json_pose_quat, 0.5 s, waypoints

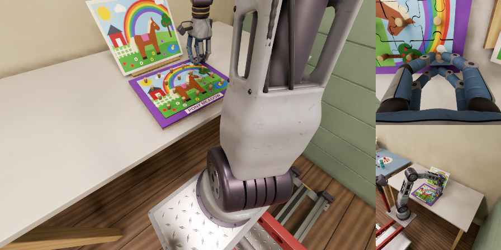R 743 -231 34, -2 0 -100, 100 -3 -2, 8, tips 19 -11 146, 18 13 146, -18 5 146, -18 -7 146. Base. Camera 302 146 328, 49 -36 -79, -59 -81 0
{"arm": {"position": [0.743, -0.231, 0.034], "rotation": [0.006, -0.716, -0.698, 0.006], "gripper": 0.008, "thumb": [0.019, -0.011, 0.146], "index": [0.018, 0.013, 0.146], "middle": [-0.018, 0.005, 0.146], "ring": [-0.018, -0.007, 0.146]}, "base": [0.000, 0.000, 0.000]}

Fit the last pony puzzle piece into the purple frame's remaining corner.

{"arm": {"position": [0.743, -0.232, 0.034], "rotation": [0.005, -0.717, -0.697, 0.006], "gripper": 0.022, "thumb": [0.019, -0.019, 0.146], "index": [0.018, 0.022, 0.146], "middle": [-0.018, 0.015, 0.147], "ring": [-0.018, -0.017, 0.147]}}
